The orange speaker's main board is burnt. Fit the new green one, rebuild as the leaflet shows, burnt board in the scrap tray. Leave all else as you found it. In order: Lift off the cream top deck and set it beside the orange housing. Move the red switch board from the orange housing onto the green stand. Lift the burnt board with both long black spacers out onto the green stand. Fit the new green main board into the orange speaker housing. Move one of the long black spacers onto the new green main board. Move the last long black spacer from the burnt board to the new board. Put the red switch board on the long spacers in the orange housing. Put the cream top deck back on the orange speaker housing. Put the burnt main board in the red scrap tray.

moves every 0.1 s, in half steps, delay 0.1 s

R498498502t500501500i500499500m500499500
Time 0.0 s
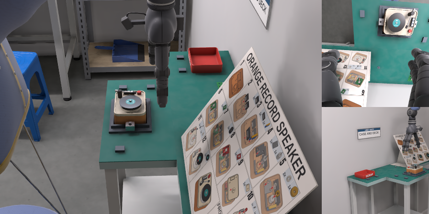C536 R502632459500600500497500600152t500408677i515590678m485590678e478517356

R491502507500490500500t500509500i500491500m500491500
R483510515500472500500t500512500i500488500m500488500
R476514520500458500500t500511499i500489499m500489499
R474514524500452500500t500508499i500490499m500490499e507498517
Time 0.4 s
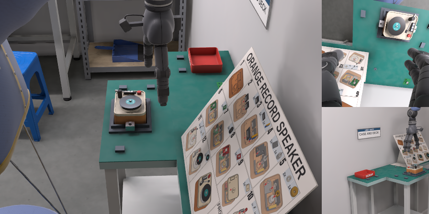C536 R500634461500600500484500599138t500419677i515579679m485579679e479517357

R472510524500450500500t500506500i500489500m500489500
R470508524500450500500t500506500i500488500m500488500
R470506526500450500500t500506500i500488500m500488500
R472508524500450500500t500507500i500495500m500495500e507494519
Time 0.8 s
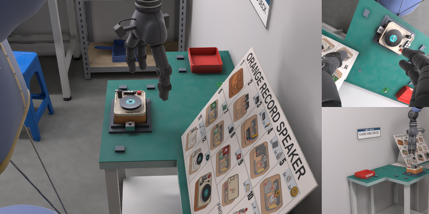C536 R494636465500600499450500587116t500427677i515566678m485566678e480516361

R472506526500450500500t500508500i500495500m500495500e505494518
R470506526500450500500t500509500e507496519
R470506524500450500500t500501500i500496500m500496500e507498519
R472506524502450500500t500514501i500485500m500485500e505496518
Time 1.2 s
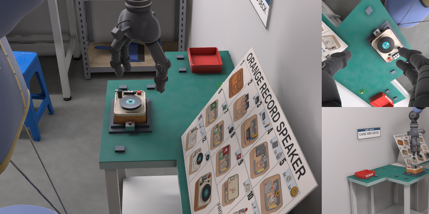C536 R489638470500600499422500563100t500437677i515559678m485559678e482514367

R472508526502448500500t500503500i500499500m500499500
R472508526500448500500t500504500i500498500m500498500
R470508524500450500500t500497499i500506500m500506500
R470508524500450500500i500504500m500504500e506498523
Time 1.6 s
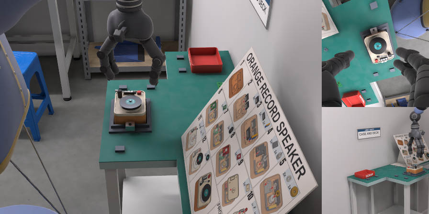C536 R483640475500600500405500530090t500442677i515554678m485554678e483513372

R472512522500454500500e506498523
R476514522500460500500e510502521
R483512515500472500500e509506513
R491504507500486500500e504504500
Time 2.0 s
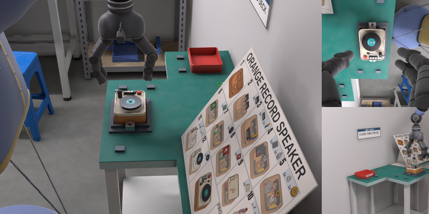C536 R478643479500600500400500499095t500441676i515558678m485558678e484512378

Re502504494
hold
hold
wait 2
R496498504
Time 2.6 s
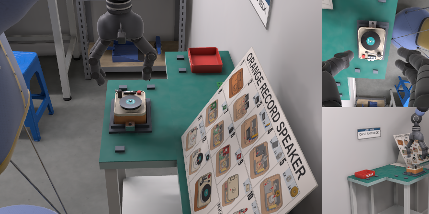C536 R478643479500600500400500496095t500440676i515558678m485558678e485512379

hold
hold
hold
R504518498
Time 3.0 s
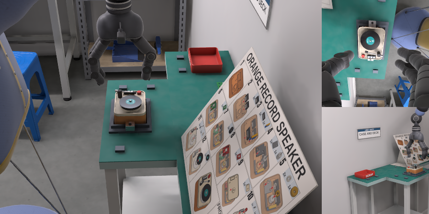C536 R477643480500600500400500496095t500440676i515558678m485558678e485512380

R510540497500502500500
R517558493e532536501
R519560491e532538501
R512554495e530534502
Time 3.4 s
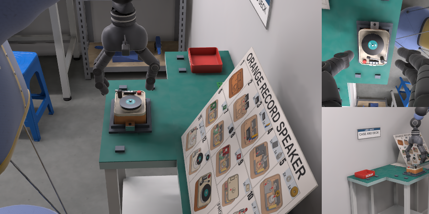C536 R480652478500600500400500497095t500440676i515558678m485558678e489516380

R504544498e528530506
R498536502500502498500e523526508
R498532502e520522506
R498520502
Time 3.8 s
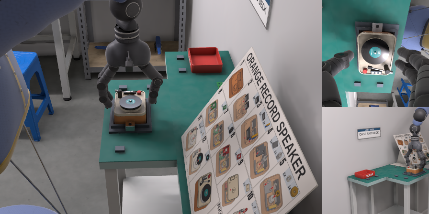C536 R481661478500600500400500497095t500440676i515558678m485558678e494522383

hold
hold
hold
Rt500505500i500496500m500496500
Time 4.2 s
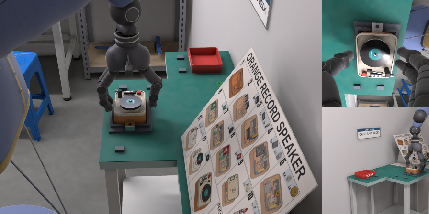C536 R481663478500600500400500497095t500440676i515558678m485558678e496524384

Rt500506500i500495500m500495500
Ri500495500m500495500
Rt500505500i500495500m500495500
Rt500504500i500495500m500495500
Rt500505500i500499500m500500499
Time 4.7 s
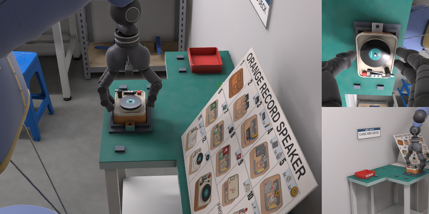C536 R481663478500600500400500497084t500447676i515553678m485553678e496524384

Rt500506500i500495500m500495500
Rt500521497i500483498m500483498
Rt500535492i500472496m500472496
Rt500539489i500469494m500468494
Rt500540489i500467494m500467494
hold
R498496502
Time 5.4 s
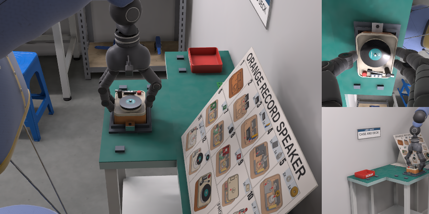C536 R481663478500600500400500497077t500451676i515550678m485551678e496524384

R498492502
R498486502
R498482502
R498476502
R498480502
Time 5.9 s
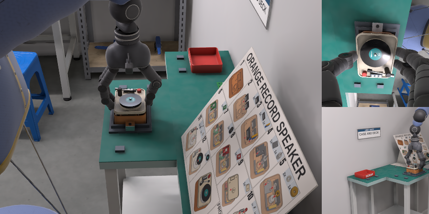C536 R481661478500600500400500497077t500451676i515550678m485551678e495523383

R498482502
R498488502
hold
hold
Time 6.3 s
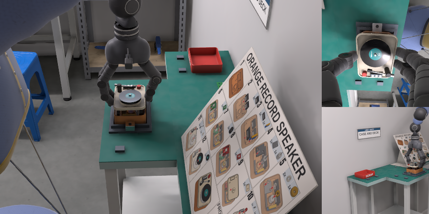C536 R481659478500600500400500497077t500451676i515550678m485551678e493521382

R498482502t500537490i500469494m500469494
R500468502t500532493i500474496m500474496
R512464501496500500500t500526495i500479497m500479497e482478499
R530472500490500501500t500519497i500483498m500483498e486476521
R560490501480500500500t500517498i500486499m500486499e500482556
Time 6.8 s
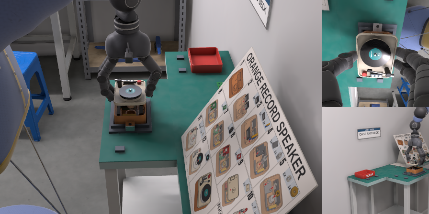C536 R482654477500600499400500497077t500451676i515551678m485551678e491519381

R586506501472500500500t500515498i500487499m500487499e509490589
R600520502466500499500t500514498i500488499m500488499e517498612
R602526500466500497500t500513499i500489499m500489499e516504624
R596532500468500497500t500512499i500490499e516512626
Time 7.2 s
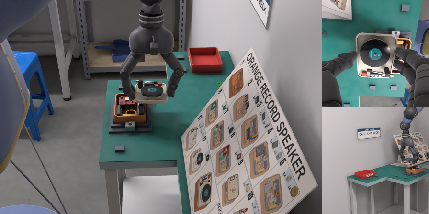C536 R499655477499598482400499497078t500450676i515551678m485551678e492516397

R586532499470500498500m500490499e515518618
R564530499478500496500t500512499e515522593
R540526499484500497500i500491499m500491500
R518514499
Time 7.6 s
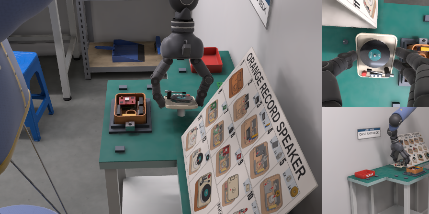C536 R517661476499593463400498498079t500449676i515550678m485551678e495519419

hold
Rt500511499
hold
hold
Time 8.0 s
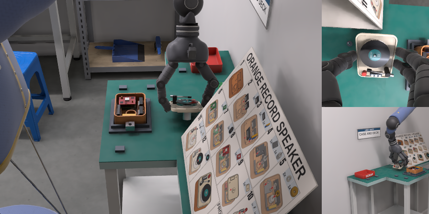C536 R519663475500591460400499498079t500449676i515551678m485551678e496520423

R498508502500500498500
R498518502502500498500
R498520502
R498516502
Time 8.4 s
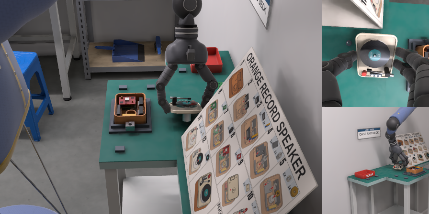C536 R519665475501592460400500498079t500449676i515551678m485551678e497522423

hold
hold
hold
hold
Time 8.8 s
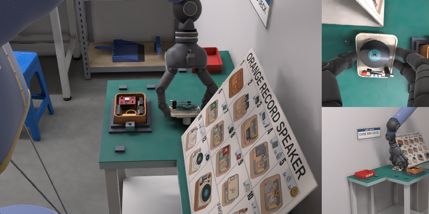C536 R519668476501592460400500498079t500449676i515551678m485551678e498523423

Rt500508500i500494500m500494500
Rt500503500i500498500m500498500
R498498502t500499500i500501500m500501500
Rt500498500i500502500m500502500
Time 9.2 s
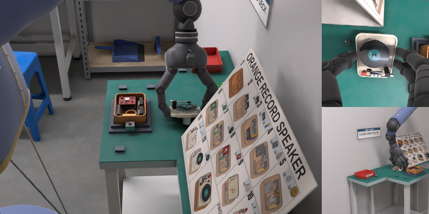C536 R519668475501592461400500498080t500448677i515551678m485551678e498523423

Rt500497500i500503500m500503500
Rt500496500i500504500m500504500
Rt500494500i500506500m500505500
Ri500504500
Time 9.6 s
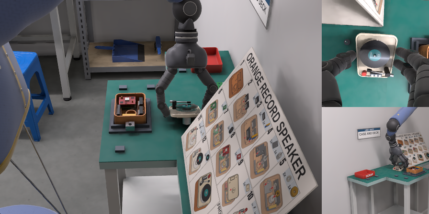C536 R519668475501592461400500498086t500445677i515554678m485554678e498523423

hold
hold
R498496502
R498486506
R499472512
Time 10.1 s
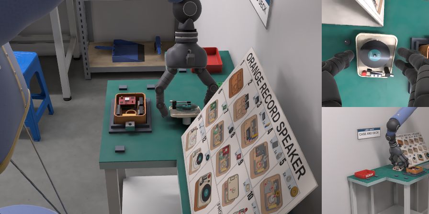C536 R519668475501592461400500498094t500441677i515558678m485558678e498523423

R499462518
R496458520e481478511
R497462516e477472516
R497470512e476472518
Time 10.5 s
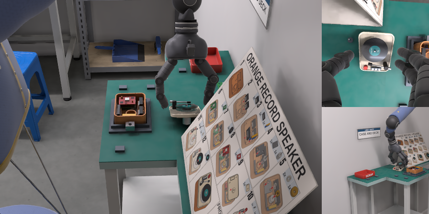C536 R519661478501592461400500498094t500441677i515558678m485558678e495519424

R497484508e487484513
hold
hold
hold
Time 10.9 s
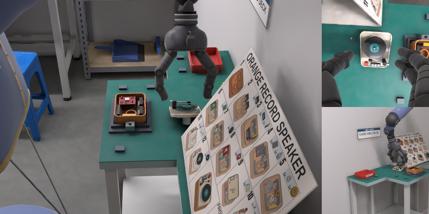C536 R519657480501592461400500498094t500441677i515558678m485558678e491515427

hold
R490484503502484504500t500509500i500492500m500492500
R480472504503466510500t500513500i500488500m500489500
R472472504505452514500i500488500m500489500
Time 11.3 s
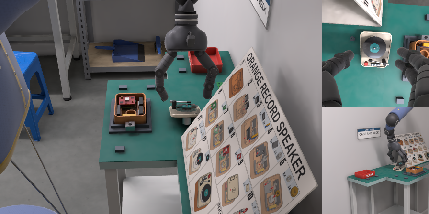C536 R518657480501592461400499494091t500442677i515556678m485556678e491514426

R468480503507444517500t500511500i500488500m500488500
R466488503505440518500t500511500i500488500m500488500e479476480
R465490505505440518500t500512500i500488500m500488500e479476484
R465492505505440516500t500512500i500488500m500487500
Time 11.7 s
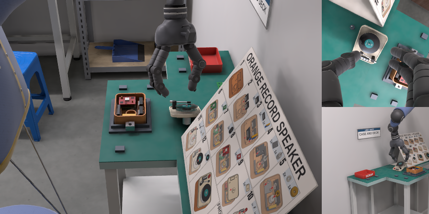C536 R512653480504594466411488457060t500458677i515541678m485541678e486508422

R465494505505440516500t500513500i500488500m500487500
R466496503503438516500t500513500i500488500m500487500
R466496503503438514500t500513500i500487500m500487500e485484485
R465496505503438512500t500508500i500492500m500492500e483484485
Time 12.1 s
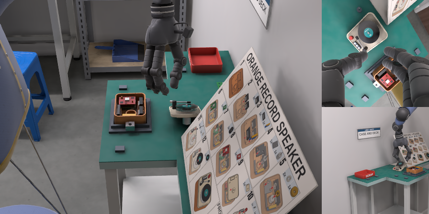C536 R506652481507595471440481423029t500474677i515526678m485526679e482504418

R465496505503440512500t500504499i500497499m500496499e485486483
R465500505501440512500t500504500i500496500m500496500e487488483
R467500505501438512500t500503499i500498499m500497499e489490485
R466500503501438510500t500505498i500496498m500496498e489490485
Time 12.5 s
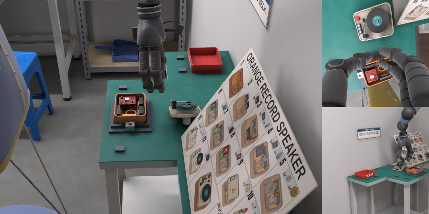C536 R499652482511597476481479404013t500482676i515518678m485517678e478500416

R466500503501438508500t500501500i500499500m500499500e489488485
R466502503499438508500t500503500i500498500m500497500e491492487
R465504505499438508500t500505498i500496499m500496499e491494489
R465504505500438506500t500499501i500499501m500500501
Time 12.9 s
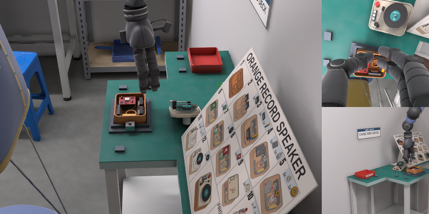C536 R492652483514597482526479406007t500486676i515515677m485514678e475498414

R466502503498436506500i500500501m500501501
R466504503498436506500
R465506505498438504500e494494494
R466508503496438502500e492494499
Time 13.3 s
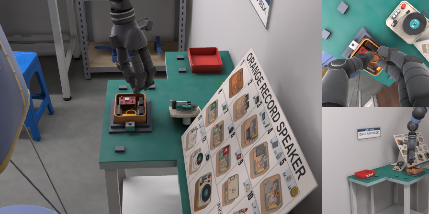C536 R486653484517598487566480428006t500485677i515514678m485514678e473496412

R465508505496438502500e496496500
R469510506496446502500e502502498
R478512502498458502500e506504500
R488508503498476500500e506504498
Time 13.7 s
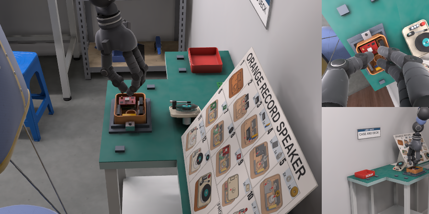C536 R479656484520598493590479463006t500485677i515514678m485514678e472495413

R494502502e506504498
Re504504496
hold
R498500502
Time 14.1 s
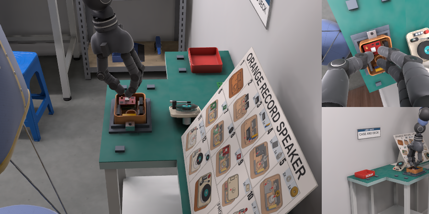C536 R478657484520598494594479473006t500485677i515514678m485514678e472495413

R498510500
R498522500
R498526500
R498522502
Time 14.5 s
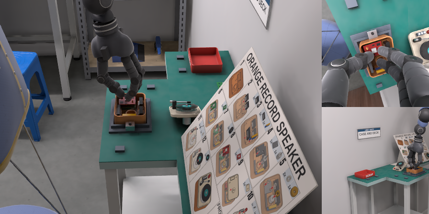C536 R478660484520598494594479472006t500485677i515514678m485514678e474497414

R498512502
hold
Rt500497501
hold
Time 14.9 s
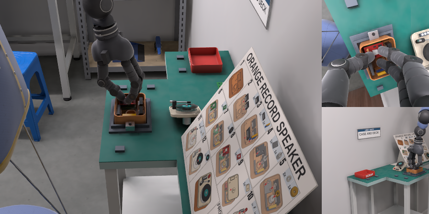C536 R477662484520598494594479472004t500487676i515514678m485514678e476498416

R498502500500500500500t500502501i500496500m500495500
R498500502t500503501i500495500
Rt500503501i500495500m500494500
R500500502t500500501i500498500m500499500
Rt500505498i500495498m500494498
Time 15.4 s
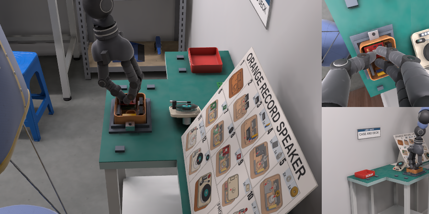C536 R477662484520598494594479472000t500490676i515510678m485509678e476499416

Rt500514494i500489495m500488495
Rt500522488i500483492m500482491
Rt500521488i500482491m500483491
Re498498502
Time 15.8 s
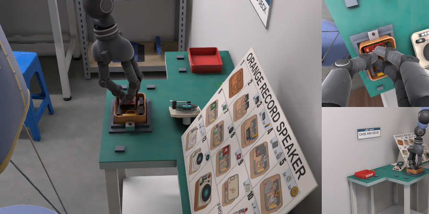C536 R477662484520598494594479472000t500494675i515508677m485504677e476499416

R500496502
hold
R500494502
R500492502
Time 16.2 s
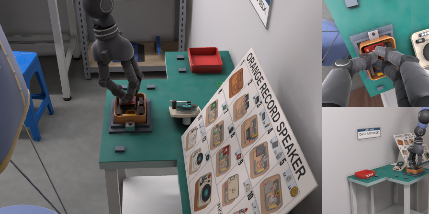C536 R477662484520598494594479473000t500494675i515508677m485503676e475498416

R498484502
R500476504
R511472513
R524474526
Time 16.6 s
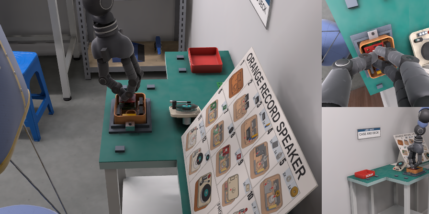C536 R478660484520598494594479472000t500494675i515508678m485503676e474497414

R544482548e505504518
R561494565e515514537
R569514572e530528553
R563534565e540540557
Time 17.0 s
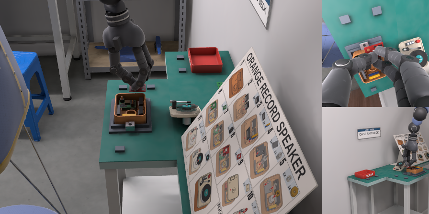C536 R486656493520598494594479472000t500494675i515508678m485503676e474497418

R545548546e540542549
R522550526e533538537
R505542508
R498530504
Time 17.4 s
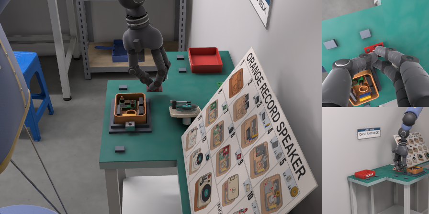C536 R497665502520598494594479472000t500494675i515508678m485503676e481505428

R498516502
hold
hold
hold
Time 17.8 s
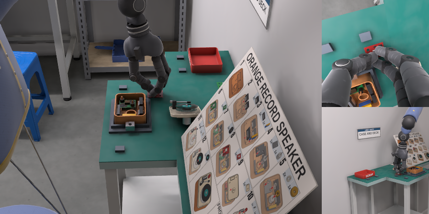C536 R497670503520598494594479473000t500494675i515508678m485503676e484508431

Rt500518490i500484492m500487493
Rt500507495i500492496m500497497
Rt500495501i500502500m500507501
Rt500490502i500506501m500510502
Ri500507501
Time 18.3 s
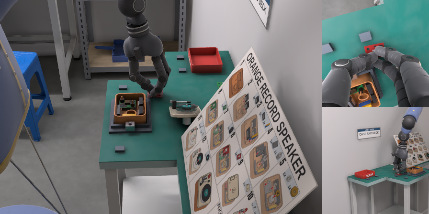C536 R497669503520598494594479472000t500493674i515507677m485505676e484508430

hold
Ri500502500
hold
R498490502
